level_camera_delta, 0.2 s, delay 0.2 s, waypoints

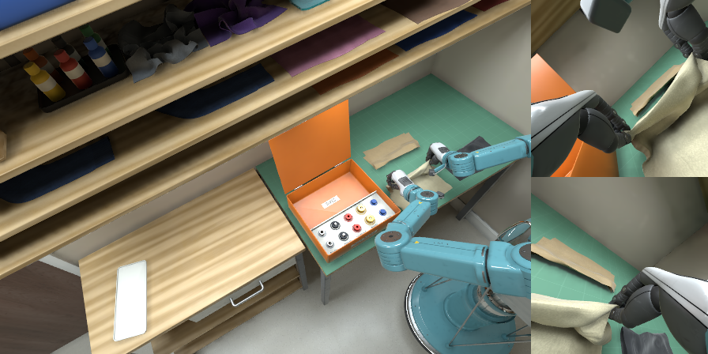R 522 1107 744, 0 97 23, -2 -23 97, 0, tips 16 36 124, 23 46 124, 4 44 124. L 348 1106 646, -15 91 38, 34 41 -85, 0, tips 15 -34 124, 22 -47 125, 5 -45 124. Base. Camera 1178, -13 83 55, 99 16 0

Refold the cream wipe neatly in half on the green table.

R510511481498500500500t502515495i496490495m501496497 L508508484500500500500t502486496i498510496m500503499 B500499500
